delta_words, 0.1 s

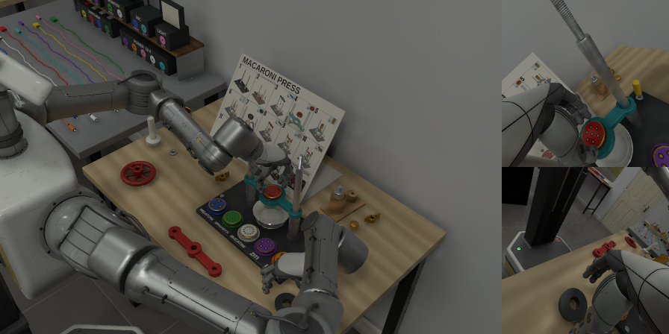R 104 1057 720, 0 100 0, -90 0 43, 85, tips 10 0 134, 25 101 135, 7 101 135, -11 43 71. L 73 966 997, -1 100 2, -85 0 -52, 45, tips 13 -19 133, 26 -80 135, 6 -80 136, -11 -46 60. Base. Camera 1869, 1 67 74, 100 -2 0

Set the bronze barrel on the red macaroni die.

R right 0 open 1t500500500i500500500m500500500r500500499 L left 1 up 47 away 4 ccw 1 open 15t498508500i500491500m500491500r500502506 B500500500
